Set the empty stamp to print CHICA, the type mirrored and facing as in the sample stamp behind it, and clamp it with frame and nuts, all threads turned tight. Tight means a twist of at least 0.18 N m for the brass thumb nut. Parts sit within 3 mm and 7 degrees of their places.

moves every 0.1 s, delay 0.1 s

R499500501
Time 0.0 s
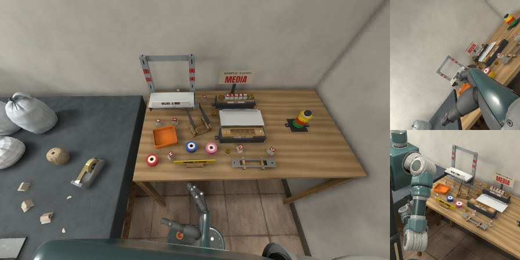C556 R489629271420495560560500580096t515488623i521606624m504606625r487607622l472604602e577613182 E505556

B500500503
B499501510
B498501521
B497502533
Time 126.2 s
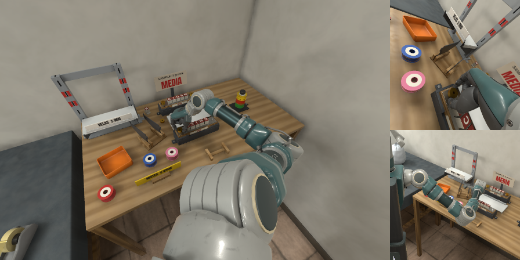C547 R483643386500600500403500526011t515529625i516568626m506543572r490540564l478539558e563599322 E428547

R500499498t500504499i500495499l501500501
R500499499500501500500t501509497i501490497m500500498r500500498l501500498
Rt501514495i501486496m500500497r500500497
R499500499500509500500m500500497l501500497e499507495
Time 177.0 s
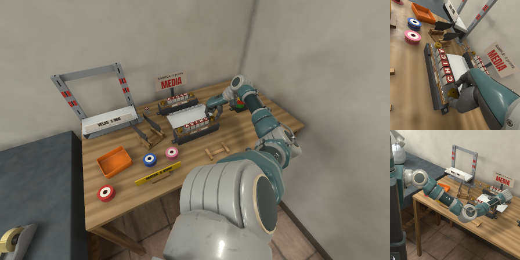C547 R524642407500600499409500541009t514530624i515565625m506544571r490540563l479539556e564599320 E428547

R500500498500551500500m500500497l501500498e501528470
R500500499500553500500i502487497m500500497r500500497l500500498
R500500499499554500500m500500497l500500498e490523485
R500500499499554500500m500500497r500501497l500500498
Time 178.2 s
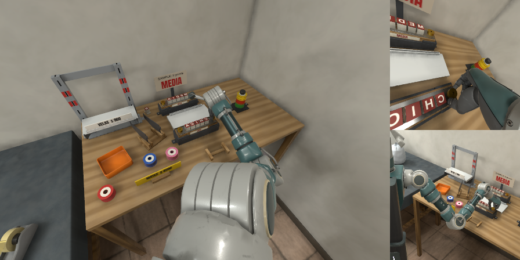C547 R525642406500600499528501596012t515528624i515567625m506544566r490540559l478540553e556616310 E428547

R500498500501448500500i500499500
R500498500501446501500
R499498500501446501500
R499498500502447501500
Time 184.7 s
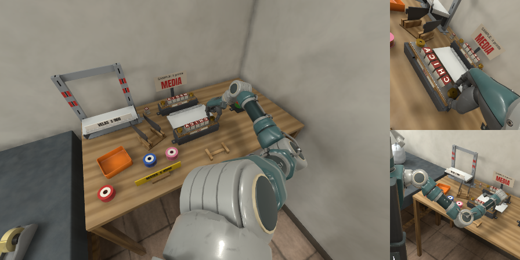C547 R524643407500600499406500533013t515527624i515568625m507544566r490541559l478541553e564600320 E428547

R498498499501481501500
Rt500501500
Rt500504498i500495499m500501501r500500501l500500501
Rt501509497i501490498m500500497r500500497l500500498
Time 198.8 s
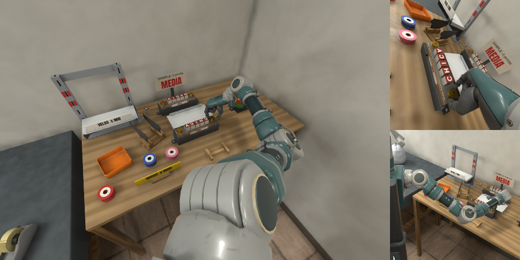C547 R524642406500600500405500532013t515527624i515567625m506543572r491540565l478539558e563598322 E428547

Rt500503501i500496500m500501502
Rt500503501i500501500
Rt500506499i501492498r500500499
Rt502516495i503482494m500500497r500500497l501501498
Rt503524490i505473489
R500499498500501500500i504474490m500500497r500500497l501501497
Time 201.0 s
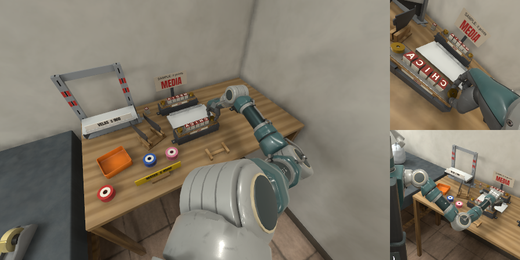C547 R524642406500600500446500584008t512531624i521563626m507545563r490543556l478542551e568605310 E428547

R500499499t513525490
Rt515526490
hold
R500499499500501499500
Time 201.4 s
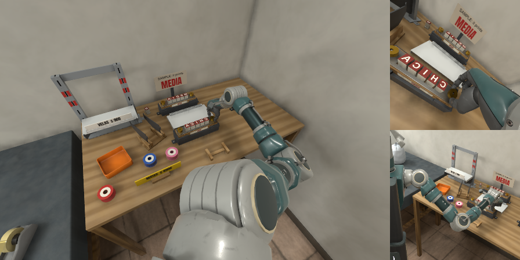C547 R524642406499600500450500586009t512530624i520563626m507545563r490543556l478542551e568605310 E428547

R500499499500506499500t515526489
R500499499500511499500
R500499498500513500500t516526489
R500499498500513500500
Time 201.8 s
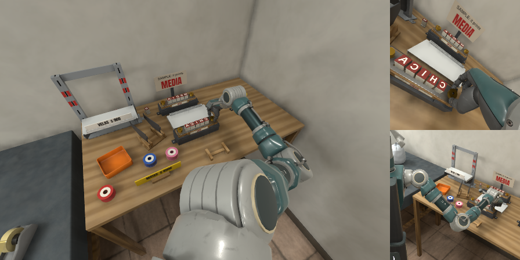C547 R524642406500600500460500592009t513530624i520564626m507545563r490543556l478542551e567606309 E428547

hold
hold
R500499499500502500500
hold
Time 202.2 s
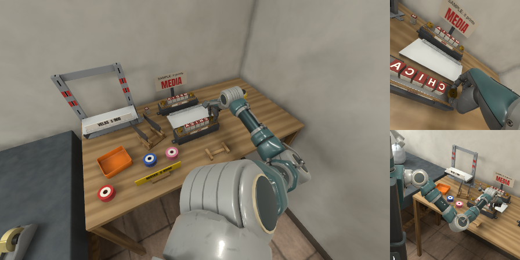C547 R524642406500600500466500594009t513530624i520564626m507545563r490543556l478542551e567607309 E428547

hold
Rt512520493i500478492
Rt504507498i499493498
Rt500499500i500501500
Rt500499500i500501500
Rt501498500i500501500
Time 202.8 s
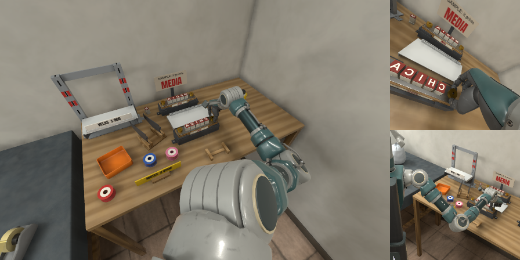C547 R525642406500600500467500594012t512528624i520566626m507545563r490543556l478542551e567607309 E428547

Rt501498500i500501500
Rt501496500i500503500
hold
Rt500498500
Rt501498500i498500499m500499504r500498504l500499503
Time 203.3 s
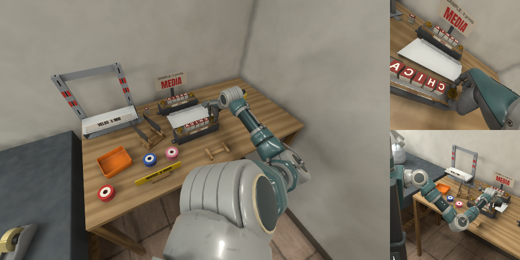C547 R525642406500600500468500595017t513525624i520569626m507545563r490543556l478542551e566607309 E428547

Rt501499500i496500499m500500506r500499503
Rm500500506r500498507l501498506
Rt501500501i497501500m500500506r500500504l500499504
Rm500499505r500499503l500500503
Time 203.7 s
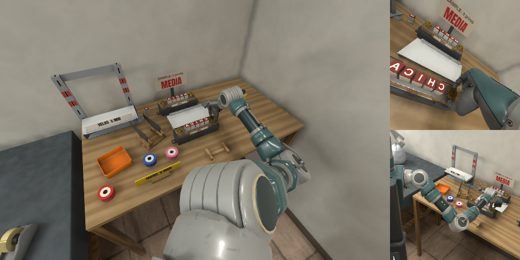C547 R525642406500600500468500595018t514524624i516569625m507544570r490541562l478540556e566607309 E428547

Rr500500502l500500502
R499500499
R498500499r500500502
Rr500500502l501500501
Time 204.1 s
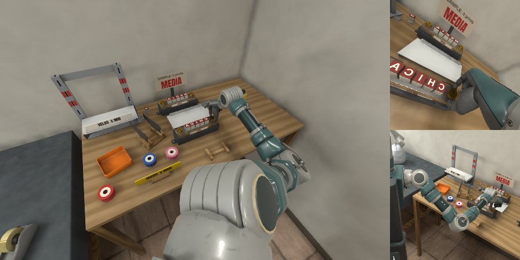C547 R524642406500600500468500595018t515524625i515570625m507543573r490541564l478540558e566607309 E428547

Rm500500501
hold
Rl500499501
R499494499
R499483499
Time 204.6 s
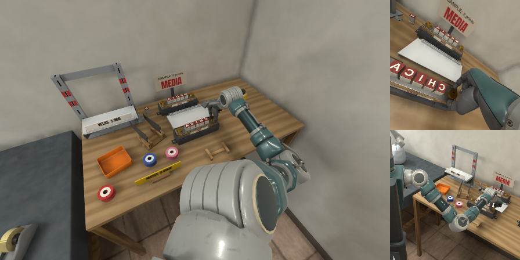C547 R524642406500600500468500595018t515524625i515570625m507543574r490541566l479539559e566607309 E428547

R499472495t501495500i500505500
R499465489t501494500i500506500
R498463481502500499500t500495500i500504500
R497463473507500499500t500494500i500505500
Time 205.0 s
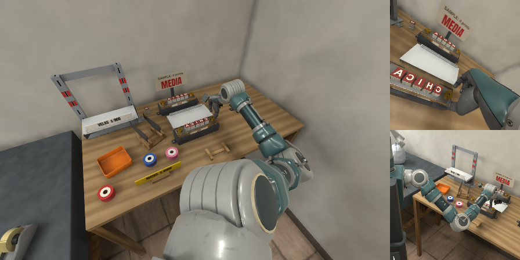C547 R524630404500600501468499595025t515519625i515575625m507543574r490541566l479539560e569604309 E428547

R497468469512500499500i500504500
R497474470514500499500
R497482476513500499500
R498488483510500499500
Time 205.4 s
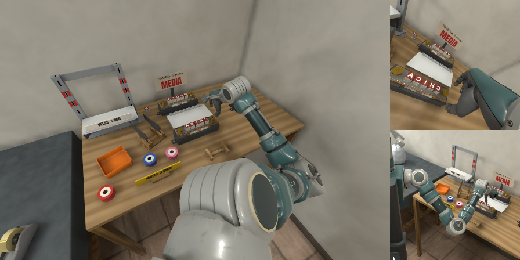C547 R523617392502598519468483593031t515515625i515579625m507543574r490541566l479539560e573608297 E428547

R498493490506500499500
hold
hold
R499500499
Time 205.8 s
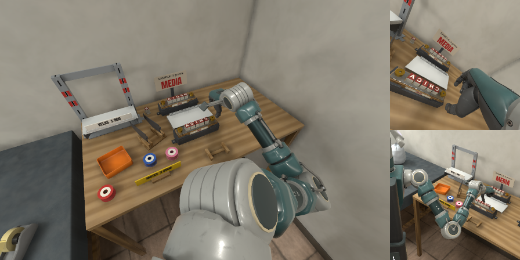C547 R523615389503597526467476592032t515514625i515579625m507543574r490541566l479539560e573610294 E428547

hold
hold
hold
hold
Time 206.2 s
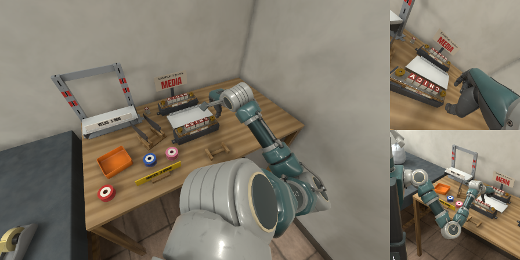C547 R523615389503597526467477592032t515514625i515579625m507543574r490541566l479539560e573610294 E428547

hold
hold
hold
hold
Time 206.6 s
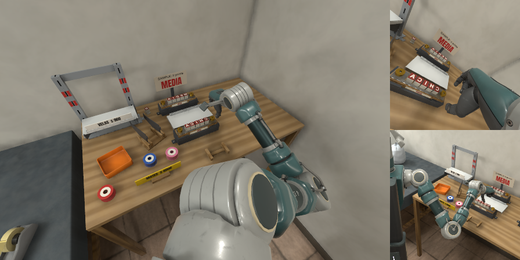C547 R523615389503597526467477592032t515514625i515579625m507543574r490541566l479539560e573610294 E428547

done
